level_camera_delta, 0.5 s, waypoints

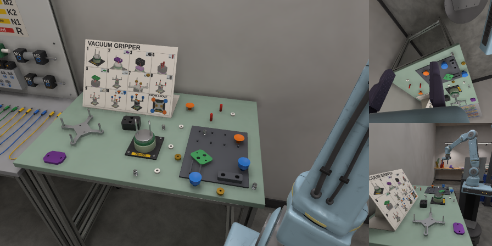R 450 349 469, -3 100 2, -44 0 -90, 61. Base. Camera 651, 1 62 78, 100 -2 0

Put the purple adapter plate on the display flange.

R314554523506493513500 B500500500
